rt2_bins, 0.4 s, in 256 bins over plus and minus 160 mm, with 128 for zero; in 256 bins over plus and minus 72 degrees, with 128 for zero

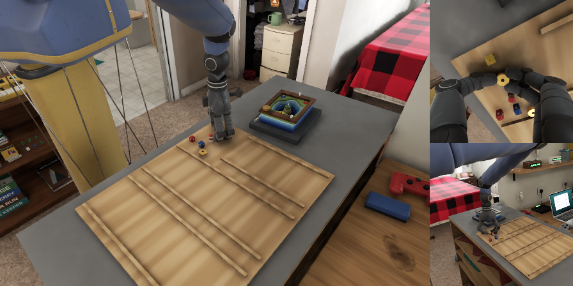R 631 -50 870, 0 0 -100, 69 -73 0, 12, tips 0 -19 158, 15 16 160, -15 16 160. Camera 953 -728 1438, -35 69 -63, 91 42 -4

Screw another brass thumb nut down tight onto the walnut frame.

0 130 129 158 128 128 128 255 128 128 128 128 128 128 128 128 128
